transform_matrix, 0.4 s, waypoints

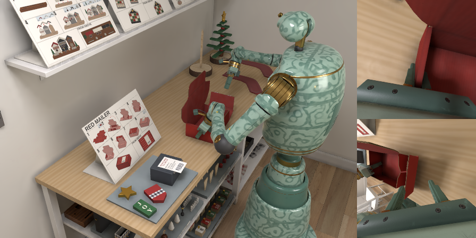R 481 -258 146, 6 53 -85, 43 -78 -46, 61. L 464 123 25, 45 2 -89, 7 -100 1, 9. Base. Camera -249 1543 1143, 43 -73 -54, -86 -51 1
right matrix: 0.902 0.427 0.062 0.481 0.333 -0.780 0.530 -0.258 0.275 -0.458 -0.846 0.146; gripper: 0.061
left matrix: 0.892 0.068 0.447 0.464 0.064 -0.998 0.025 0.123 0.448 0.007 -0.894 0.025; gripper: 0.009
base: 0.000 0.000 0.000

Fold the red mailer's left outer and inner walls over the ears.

right matrix: 0.977 0.209 0.036 0.489 0.130 -0.726 0.675 -0.254 0.168 -0.655 -0.737 0.107
left matrix: 0.879 0.079 0.469 0.464 0.069 -0.997 0.037 0.122 0.471 0.000 -0.882 0.019; gripper: 0.007
